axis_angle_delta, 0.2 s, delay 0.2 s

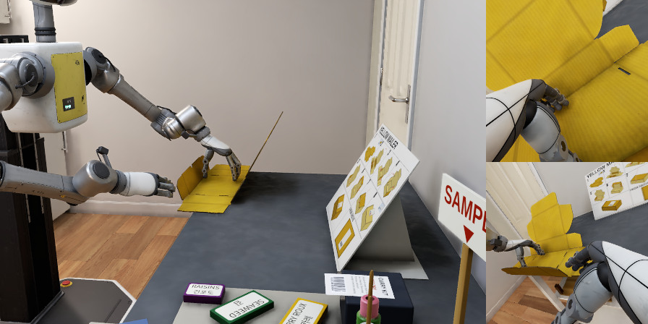R 441 -187 830, -9 87 -48, 99 10 0, 96, tips 10 -3 135, 25 107 136, 6 111 136, -12 109 131. L 602 98 784, 0 0 -100, -100 4 0, 94, tips 10 4 134, 25 -106 136, 6 -106 135, -11 -107 131. Base. Camera 891 -1530 1275, -12 96 -26, 99 12 -1

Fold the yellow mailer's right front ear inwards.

right position: 0.2 0.6 -0.6; rotation: 0.87 0.02 -0.50 3.6; gripper: 8.9; thumb: 0.0 0.2 0.0; index: 0.0 -0.5 0.0; middle: 0.0 -0.7 0.0; ring: 0.0 -0.6 0.0
left position: 0.0 0.4 -1.1; rotation: 0.13 -0.98 0.15 0.1; gripper: 9.4; thumb: 0.0 0.0 0.0; middle: 0.0 0.0 0.0
base: 0.0 0.0 0.0
